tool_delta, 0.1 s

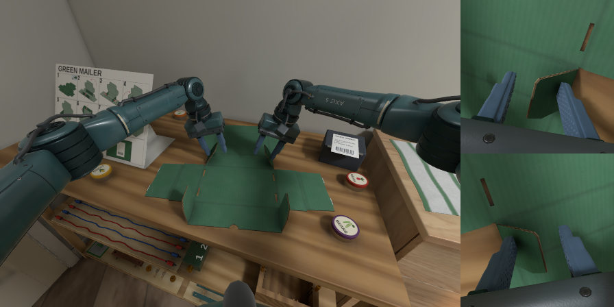R 112 372 483, -30 95 3, -95 -30 9, 49. L -48 373 498, 29 96 0, -95 29 10, 48. Base. Head 2 38. Camera 427, 0 61 79, 100 0 0

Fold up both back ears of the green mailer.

R506479454509500500515 L504521454491501500516 B500500500 E501500
